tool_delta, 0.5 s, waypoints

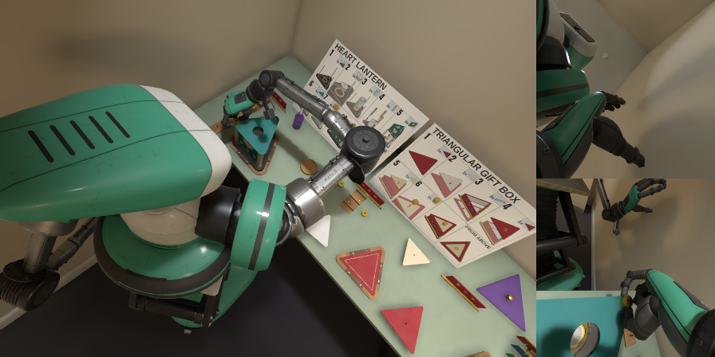R -29 814 546, -1 100 2, -99 -1 -13, 3, tips 8 34 107, 27 59 108, 6 44 71, -10 41 65, -21 40 58. L -416 705 424, -52 -54 66, -60 78 17, 96, tips 15 12 123, 21 -106 124, 4 -106 125, -13 -107 122, -28 -104 102. Base. Camera 945, 9 92 39, 99 -10 0

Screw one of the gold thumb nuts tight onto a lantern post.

R500500500500500500497t512502497i491498498m500500500l500500500 L500500500t500500500 B500500500
